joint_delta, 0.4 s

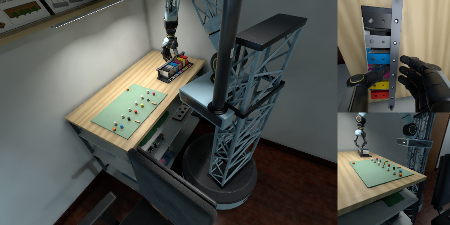R joints -6 30 -17 118 20 29 -37, 644 -74 927, 8 1 -100, 98 20 9, 27, tips 0 -26 175, 30 24 178, 0 24 178, -30 24 178. Torso joints 516. Base. Camera -406 684 1606, 60 -38 -70, -61 -79 -9

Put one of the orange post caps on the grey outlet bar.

R499495497500497505502507t500496501i500503500m500503500r500503500
